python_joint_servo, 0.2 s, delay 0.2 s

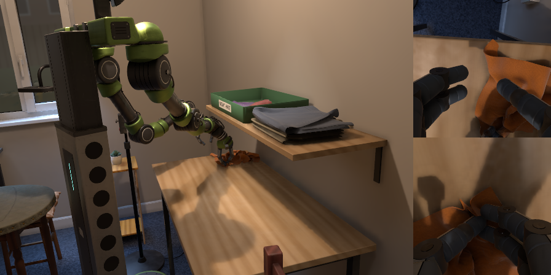R joints -34 46 33 -39 -63 -105, 664 94 18, 0 0 -100, -89 46 0, 0, tips 0 -4 146, 12 7 147, -12 2 146. L joints 11 22 86 27 -66 145, 682 283 101, 14 -6 -99, 92 -37 15, 30, tips 0 24 145, 12 -23 146, -12 -23 146. Torso joints 598. Base. Camera -491 -1297 670, 57 77 -27, 79 -61 -6
right.servo_j([-0.589, 0.799, 0.578, -0.687, -1.101, -1.840])
right.gripper.move(0.000)
right.move_thumb(0.000, -0.004, 0.146)
right.move_index(0.012, 0.007, 0.147)
right.move_middle(-0.012, 0.002, 0.146)
left.servo_j([0.197, 0.382, 1.493, 0.470, -1.155, 2.531])
left.gripper.move(0.030)
left.move_thumb(0.000, 0.024, 0.145)
left.move_index(0.012, -0.023, 0.146)
left.move_middle(-0.012, -0.023, 0.146)
torso.move(0.598)
base.move(0.000, 0.000, 0.000)

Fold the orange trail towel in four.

right.servo_j([-0.609, 0.713, 0.771, -0.700, -1.179, -1.875])
right.move_thumb(0.000, 0.010, 0.139)
right.move_index(0.012, -0.005, 0.142)
right.move_middle(-0.012, -0.007, 0.142)
left.servo_j([0.198, 0.381, 1.496, 0.470, -1.156, 2.531])
left.move_index(0.012, -0.022, 0.147)
left.move_middle(-0.012, -0.023, 0.147)
